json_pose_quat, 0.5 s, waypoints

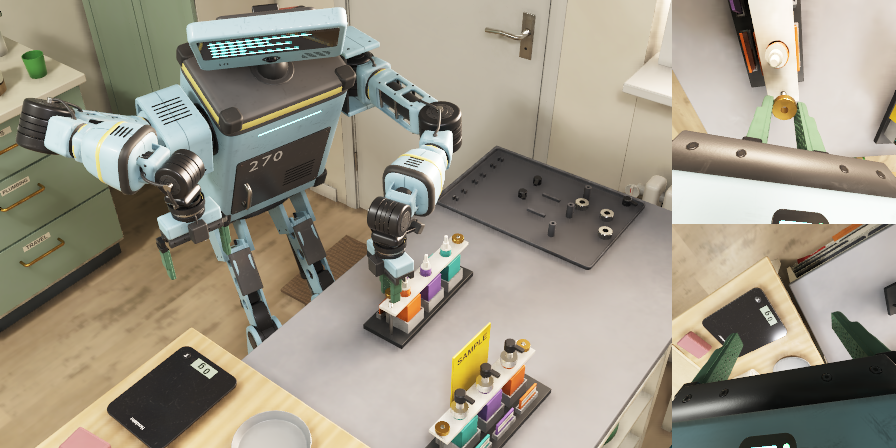R 403 -362 324, 0 0 -100, 0 100 0, 110. L 554 -8 147, 0 -1 -100, 100 -5 0, 27. Base. Camera 1574 -738 1362, -67 40 -63, 55 83 -6
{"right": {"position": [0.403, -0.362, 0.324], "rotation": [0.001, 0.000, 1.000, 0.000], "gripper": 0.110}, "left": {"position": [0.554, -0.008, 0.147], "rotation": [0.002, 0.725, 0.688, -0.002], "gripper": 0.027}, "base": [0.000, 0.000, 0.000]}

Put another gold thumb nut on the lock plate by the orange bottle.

{"right": {"position": [0.402, -0.362, 0.325], "rotation": [0.000, 0.001, 1.000, 0.000]}, "left": {"position": [0.552, -0.009, 0.137], "gripper": 0.000}}
